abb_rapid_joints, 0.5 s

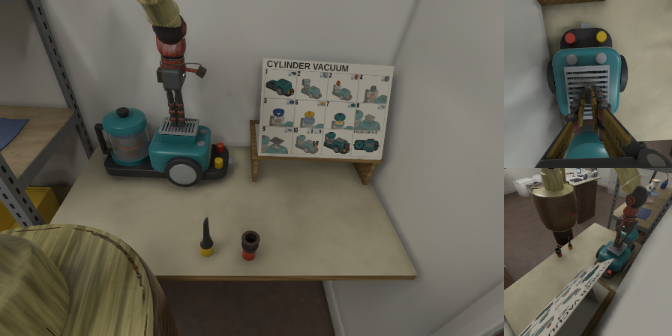R joints 15 41 28 66 1 44 -96, 704 -176 205, 0 1 -100, -99 16 0, 11. Torso joints 371. Camera -117 -231 703, 73 -18 -65, -18 -98 8
MoveAbsJ [14.9,40.8,28.4,66.2,0.7,44.4,-96.3], vmax, fine, tool0;
g_MoveTo 11.0;
Set_torso [371.2];

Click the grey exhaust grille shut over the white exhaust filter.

MoveAbsJ [14.9,41.6,28.7,65.9,0.7,43.5,-96.3], vmax, fine, tool0;
g_MoveTo 0.2;
